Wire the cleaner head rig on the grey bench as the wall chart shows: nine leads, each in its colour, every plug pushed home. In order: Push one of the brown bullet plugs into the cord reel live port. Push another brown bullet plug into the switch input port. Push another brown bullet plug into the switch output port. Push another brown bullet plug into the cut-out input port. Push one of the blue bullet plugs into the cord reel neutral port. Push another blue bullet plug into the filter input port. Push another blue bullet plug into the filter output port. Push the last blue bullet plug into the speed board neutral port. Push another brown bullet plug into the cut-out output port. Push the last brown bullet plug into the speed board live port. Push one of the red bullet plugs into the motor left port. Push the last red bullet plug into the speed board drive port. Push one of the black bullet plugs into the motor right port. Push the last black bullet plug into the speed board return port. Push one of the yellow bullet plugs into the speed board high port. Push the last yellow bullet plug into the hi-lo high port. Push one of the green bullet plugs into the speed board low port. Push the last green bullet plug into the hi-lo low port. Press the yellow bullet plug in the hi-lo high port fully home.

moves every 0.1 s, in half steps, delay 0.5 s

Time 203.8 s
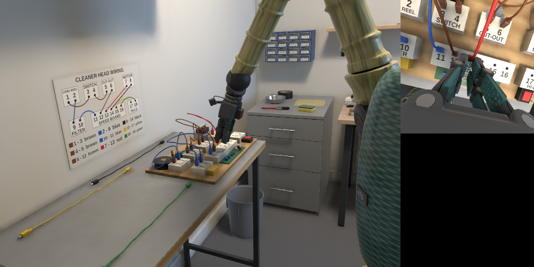C519 R512607548472595510545504589011e580453496

R500516500
R503514500
R500516500
R500520500
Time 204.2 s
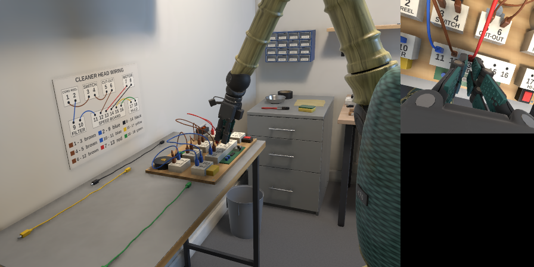C519 R512608548473596512545502589011e577454495

R500524500
hold
hold
R500506500
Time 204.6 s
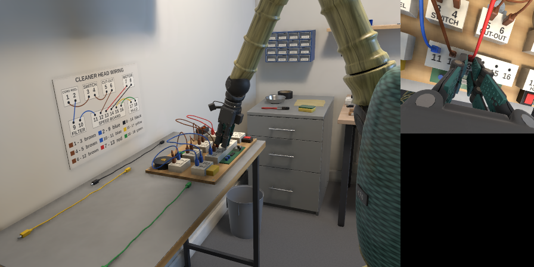C519 R512612548473595514545500589011e576455498

R500498500
R500496500
hold
hold
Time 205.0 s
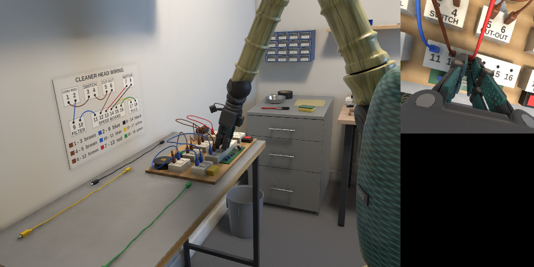C519 R512613548471595514545500589011e576455500

R500498500500500500515
R500500500502500499510
hold
R499500498500500500500
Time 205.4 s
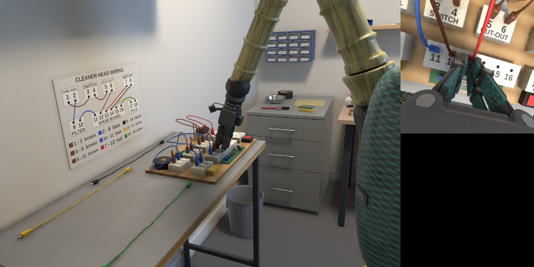C519 R512613548473595513545500589011e575456498

hold
hold
hold
hold
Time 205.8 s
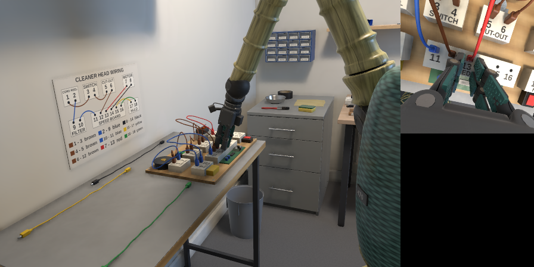C519 R512613549474595514545499589022e574456497

hold
R507476495
R516450491500500500509
R519420489499496498500
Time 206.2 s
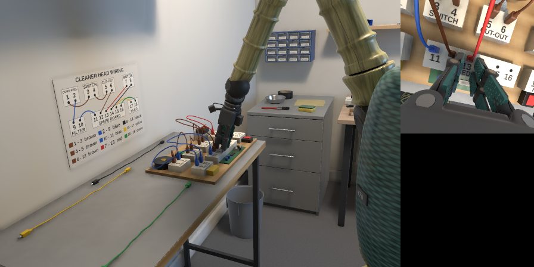C519 R512613549474595514545500589021e574456498

R519404492497492492500
R512398499493480483500e519486409
R503398505489466471500e502496433
R500406510489460464500e482504457
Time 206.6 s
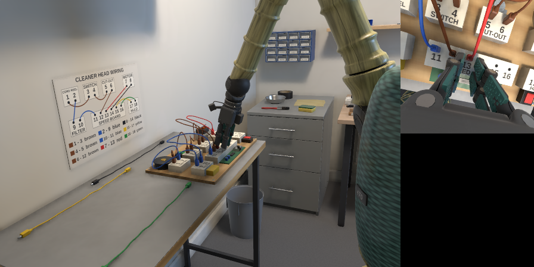C519 R514608548473595514545500589022e578453493

R496418512491460462500e452516456
R482432510494458463500e434522466
R465446510498458462500e432526487
R446466514500458461500e421534502
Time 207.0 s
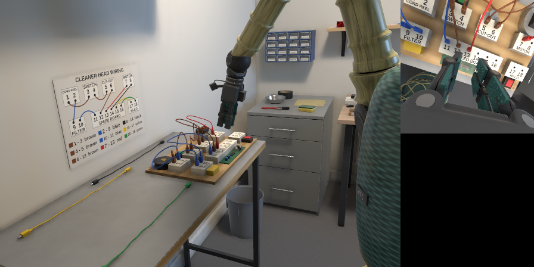C519 R516585547484598506531500595030e584449475

R429486513502458462500
R418496511507458461500
R414496509509458464500
R411496509510456469500
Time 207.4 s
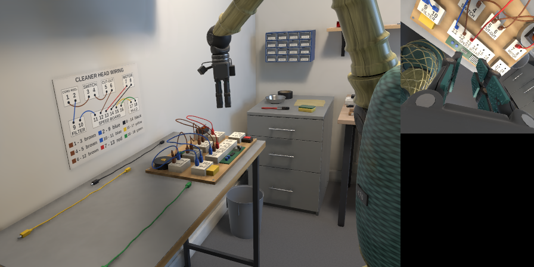C519 R513570549510599501500499600030e574453468

R408498511510452476500
R400502511508448487500e446538496
R398502511504446495500
R405502511502448499500
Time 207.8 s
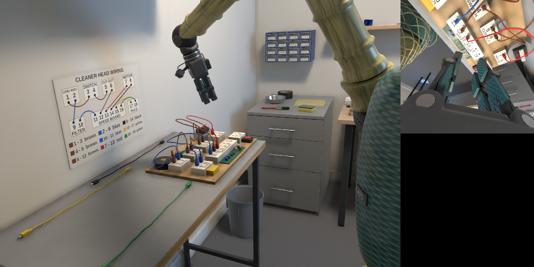C519 R496567552536593512469500595030e554463469

R415504511501452502500
R431508509501460502500
R449510507501468502500
R466512504501474502500
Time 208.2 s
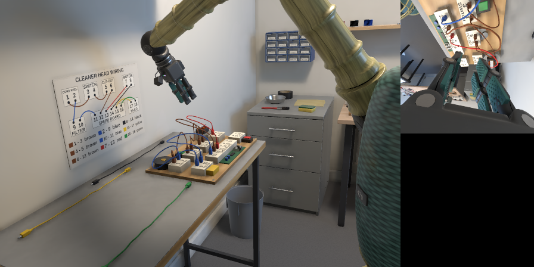C519 R475566555538587532436500577030e542471469

R478510503500482500500
R490506500500490500500
R497504500
hold
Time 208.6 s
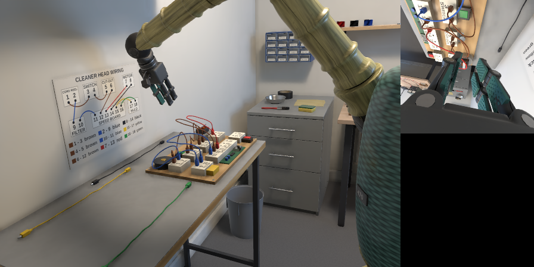C519 R460567557527587542416500554030e539474473

hold
R494500519508500497500
R486504539514498492500
R479516557522496489500
